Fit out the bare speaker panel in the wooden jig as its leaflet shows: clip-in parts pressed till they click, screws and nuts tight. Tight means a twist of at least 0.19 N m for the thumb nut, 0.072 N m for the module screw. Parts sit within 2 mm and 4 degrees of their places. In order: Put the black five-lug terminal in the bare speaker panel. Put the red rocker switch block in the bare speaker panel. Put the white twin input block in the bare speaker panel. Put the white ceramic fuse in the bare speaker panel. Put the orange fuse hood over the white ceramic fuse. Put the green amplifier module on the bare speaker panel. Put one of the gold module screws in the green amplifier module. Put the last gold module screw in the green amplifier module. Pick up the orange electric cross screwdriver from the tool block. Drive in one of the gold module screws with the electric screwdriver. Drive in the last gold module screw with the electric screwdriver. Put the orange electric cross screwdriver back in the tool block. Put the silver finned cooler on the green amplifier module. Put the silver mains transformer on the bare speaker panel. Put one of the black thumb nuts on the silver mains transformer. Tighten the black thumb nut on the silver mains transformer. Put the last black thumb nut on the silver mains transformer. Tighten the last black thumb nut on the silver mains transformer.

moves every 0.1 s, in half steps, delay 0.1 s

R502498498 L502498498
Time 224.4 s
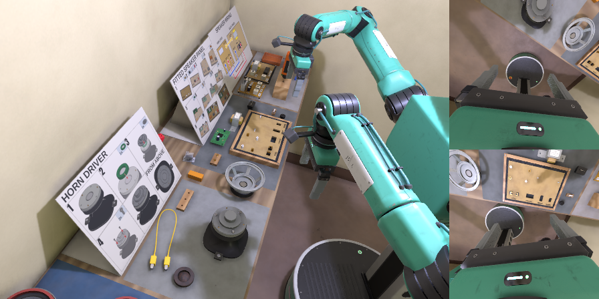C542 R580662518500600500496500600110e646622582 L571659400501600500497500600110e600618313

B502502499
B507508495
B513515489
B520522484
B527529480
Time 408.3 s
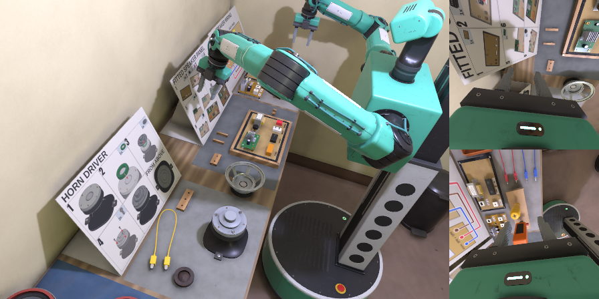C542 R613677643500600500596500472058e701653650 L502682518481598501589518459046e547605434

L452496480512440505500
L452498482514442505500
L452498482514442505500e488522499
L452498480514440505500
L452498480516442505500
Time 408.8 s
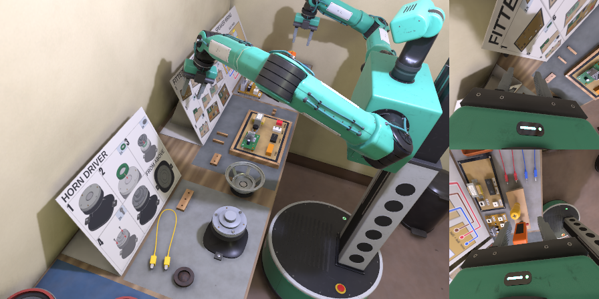C542 R613677643500600500596500472058e701653650 L488682514476597501596523517046e546607433

L452496482516442505500
L452498480516440505500e488526501
L452498482518442504500
L450498480518442504500
L450498480518442504500
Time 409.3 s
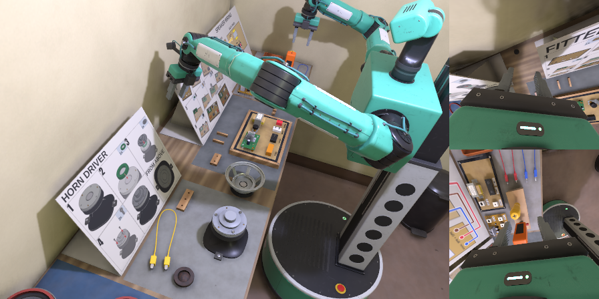C542 R613677643500600500596500472058e701653650 L474682510472596502570519568046e544612433

L452498482518442504500
L452498482520442504500
L452508482520442504500e487534509
L454524482520446504500e485538509
L467556485514460505500e485540511
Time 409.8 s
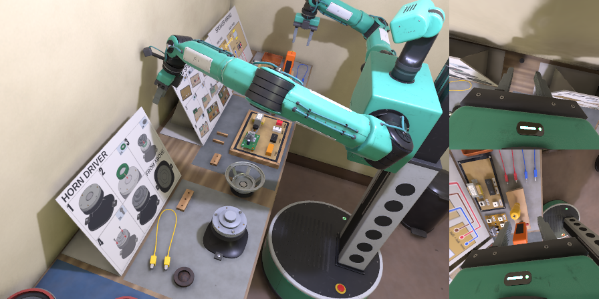C542 R613677643500600500596500472058e701653650 L460685505467594502518504598046e541619435

L481586490508476503500e485546511
L494602497504490502500e485550511
L500604498e482562506
L502604498e482574504
L502604496e485570509
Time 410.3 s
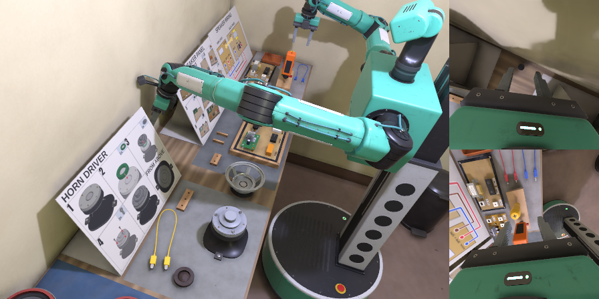C542 R613677643500600500596500472058e701653650 L457709504466594502506500600046e537629436

L502588498e491554513
L502564498e495540512
L502534498
L502510498
hold
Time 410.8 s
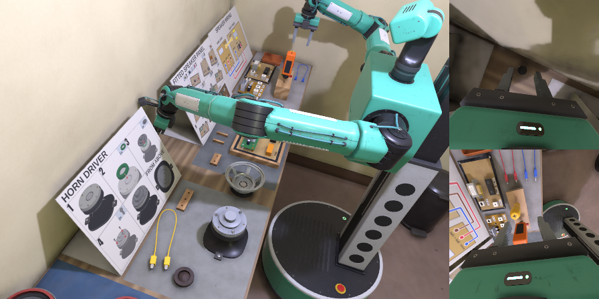C542 R613677643500600500596500472058e701654650 L457727504466594502506500600046e535642438

hold
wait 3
L499516494500500500491
L497536492
L497542494
L500534496
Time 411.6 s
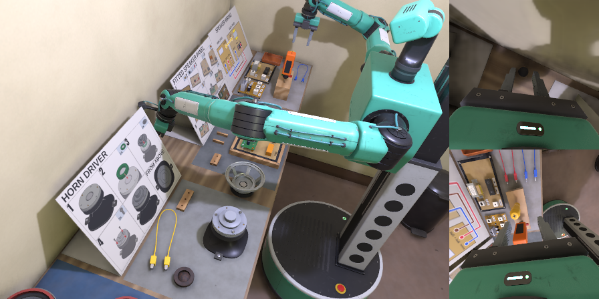C542 R613677643500600500596500472058e701653650 L456732503466594502507500600037e535645438

L502516498
L502504498
hold
L502498498500500500477
hold
hold
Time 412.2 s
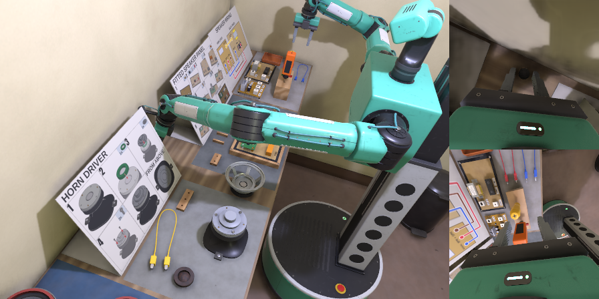C542 R613677643500600500596500472058e701653650 L456736503466594502507500600036e535648439

hold
hold
hold
L502486496
L502474496
L502460498e502480500
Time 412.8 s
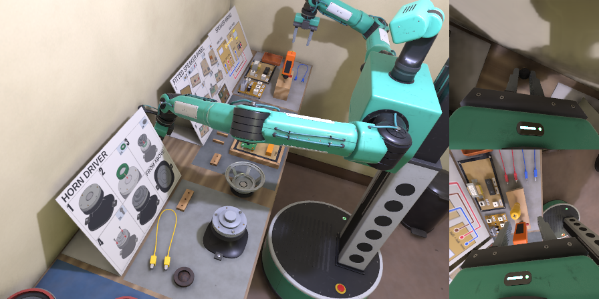C542 R613677643500600500596500472058e701653650 L456734503466594502507500600023e535647439

L504446498e502470500
L502420498e504460496
L502402498e507454491
L504394498e507454493
L502392498e512452495
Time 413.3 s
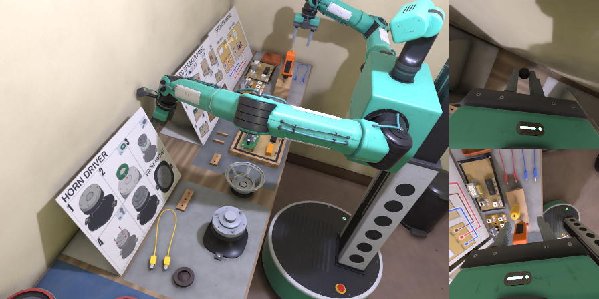C542 R613677643500600500596500472058e701653650 L456714503466594502507500600023e536637436

L502394498e512454499
L506394497e512454501
L520402504500498500500e512454503
L539414513500494500500e514454501
L568448524500490498500e516458499
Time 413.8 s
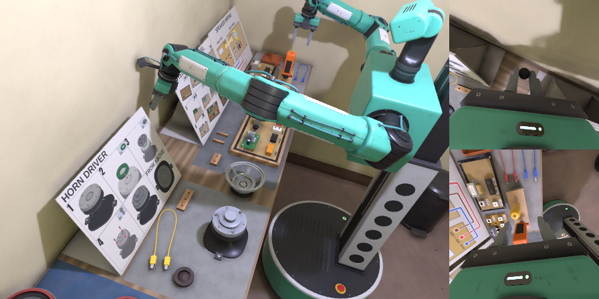C542 R613677643500600500596500472058e701653650 L459686504466594502505500600023e539623434

L589480534502486498500e514462501
L598496538500486498500e515466507
L598498538500486498500e513470513
L600500537500484498500e514472517
L602500537500484498500e514472523
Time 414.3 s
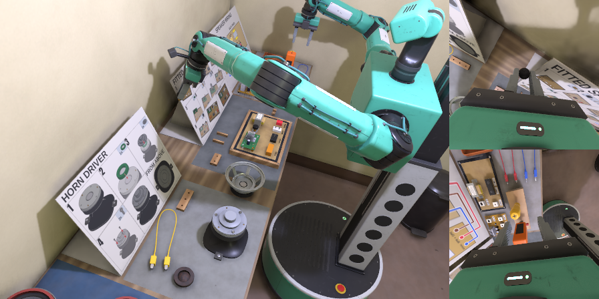C542 R613677643500600500596500472058e701653650 L483682514467594498493500600023e544611434

L600500537500486498500e514472527
L600500537502486498500e515474531
L598498538502486498500e515476535
L600500537500486500500e516478541
L600500537500486500500e518478547
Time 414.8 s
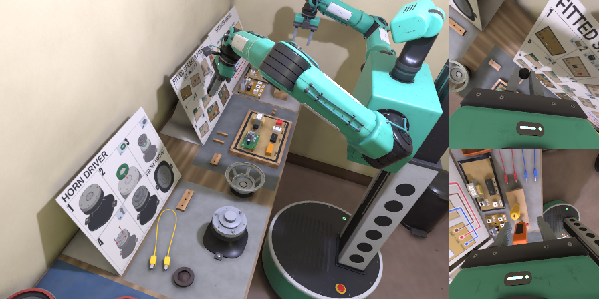C542 R613677643500600500596500472058e701653650 L510682525468595493479500598023e548603440

L598500536500486498500e520480548
L598498538500484498500
L600498537500484500500
L602498537500486500500
L599500535500486500500e529482560
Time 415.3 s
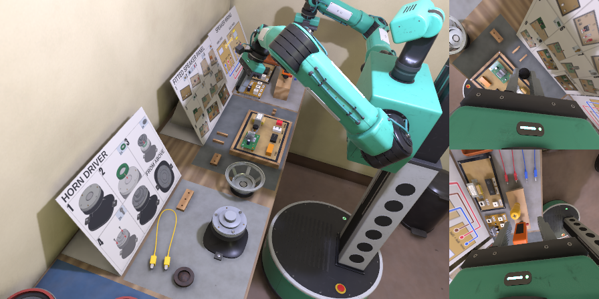C542 R613677643500600500596500472058e701653650 L538682536469594488465500594023e555596454

L598500536500486500500e534482563
L600500537500486500500e536488565
L596510540500486500500e534498569
L586524543500486500500e533508575
L566550542500486500500
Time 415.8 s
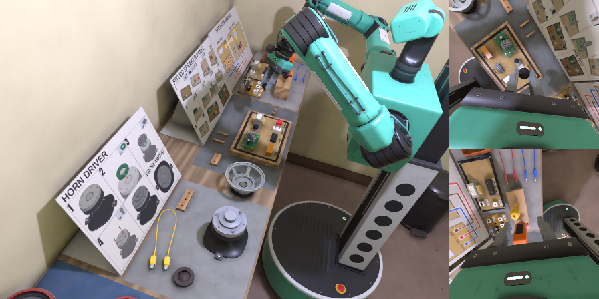C542 R613677643500600500596500472058e700653650 L564684547471594483452501588023e564592471

L544574540502488500500
L515590537502492500500
L497596530500494502500
L488598527502496502500e476588546
L488594525502496502500e456612530
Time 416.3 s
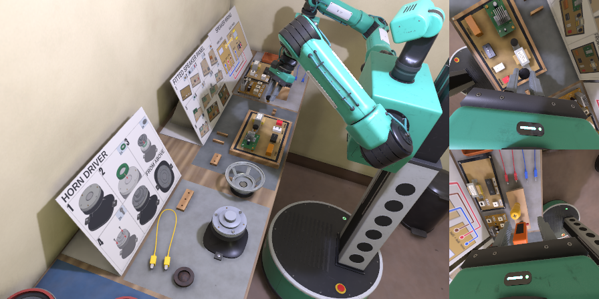C542 R613677643500600500596500472058e700653650 L571706558472594480444501583023e567604489

L490580519502496500500e455614518
L493560513e467594509
L497532506e478564502
L500508500500500502500e488536499
hold
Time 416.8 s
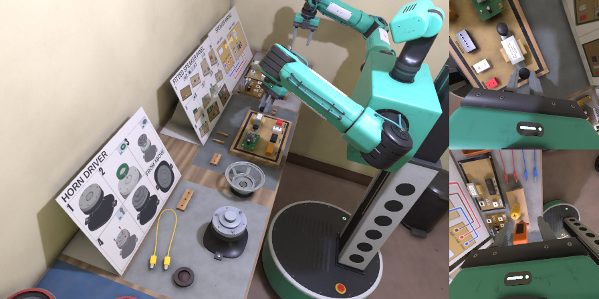C542 R613677643500600500596500472058e700653650 L569723562472594480443500582023e558629494

hold
hold
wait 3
L500504496500498498500
L498510496
L498514498500500498500
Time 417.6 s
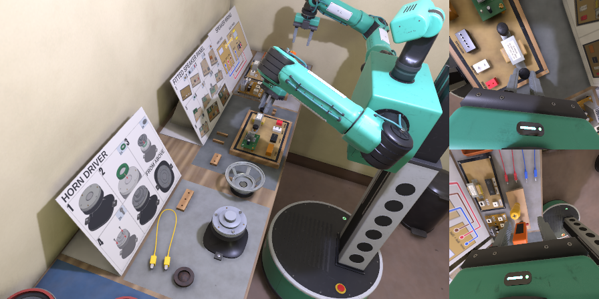C542 R613677643500600500596500472058e700653650 L568724562473594480442501581023e556631493

L500514498
L502516498
L502516498
L500514498
hold
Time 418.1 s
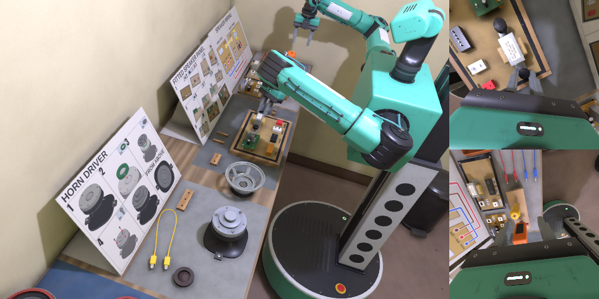C542 R613677643500600500596500472058e700653650 L568728562473594480442501582023e556634494

hold
L500502498502500500510
L500502498502500500508
L500500496500500500500
hold
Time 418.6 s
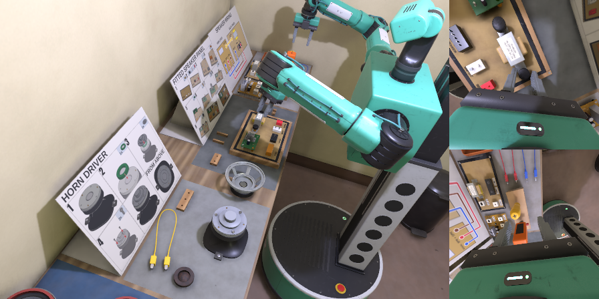C542 R613677643500600500596500472058e700653650 L568729562474594480442501582031e556634494

hold
L502498498
hold
hold
L502464498
L502434498502498498500
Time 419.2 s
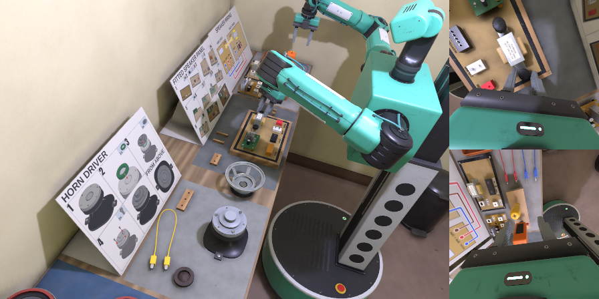C542 R613677643500600500596500472058e700653650 L568728562474594480442501582031e556634494

L502446498513490489500e483476467
L502478496522482478500
L500494496526478474500
L500496498524478474500
L502498500516484480500
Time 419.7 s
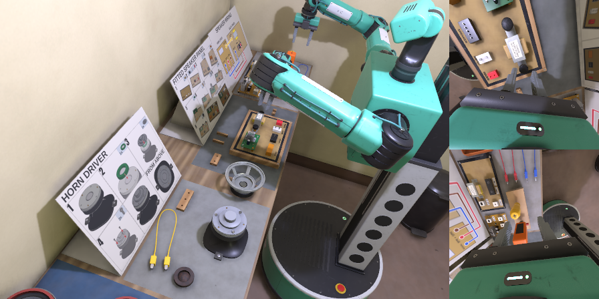C542 R613677643500600500596500472058e700653650 L568719562491599493431499573031e550631483

L504502500511490487500
L502502498507494493500
hold
L502500498
hold
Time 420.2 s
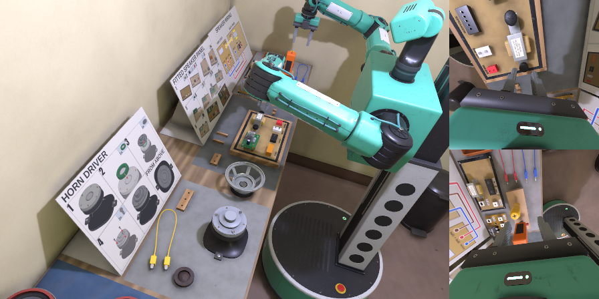C542 R613677643500600500596500472058e701653650 L568719562500600500426500568031e545635476

hold
hold
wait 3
L502508498
L502520498
L500526498
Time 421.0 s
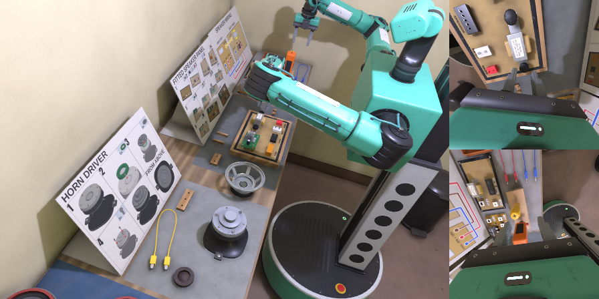C542 R613677643500600500596500472058e701653650 L569721562500600500426500568031e545636476

L500528498
L502528498
L502524498e503512510
L502512498
L500502498
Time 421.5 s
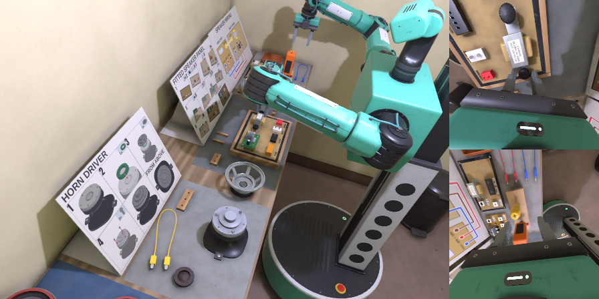C542 R613677643500600500596500472058e701653650 L569728562500600500426500568031e545640478

hold
hold
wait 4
L502498498500500500482
hold
hold
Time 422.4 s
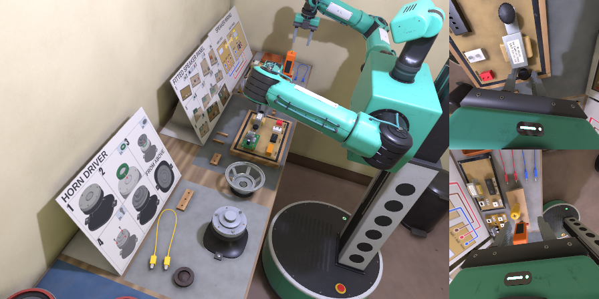C542 R613677643500600500596500472058e700653650 L568729562500600500426500568024e545640478

hold
L502498498500526500500
L502498498500574500500
L502498498500606500500e498514500
L502498498498612500500
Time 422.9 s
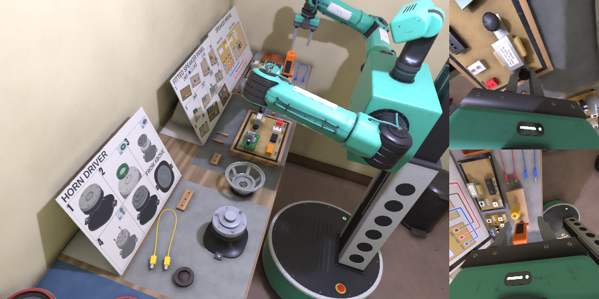C542 R613677643500600500596500472058e700653650 L568729562500600500456500590023e545642477

L502498498498614500500e498516500
L502498498498616500500
L502498498498616500500e500510502
L502498500498616500500
L502498500498616500500e500512502
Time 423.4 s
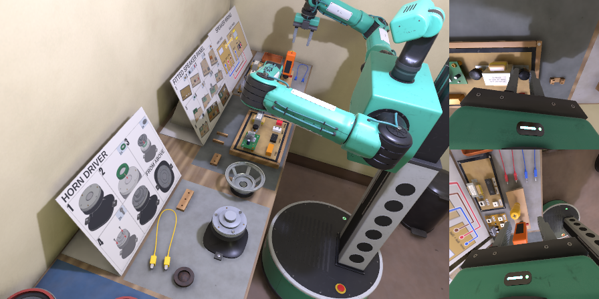C542 R613677643500600500596500472058e701653650 L568729562500600501559500581023e544645476

L502498500498616500500
L502498500498618500500e500510502
L504498500500616500500
L504498500500616500500e500506500
L504498500500616500500
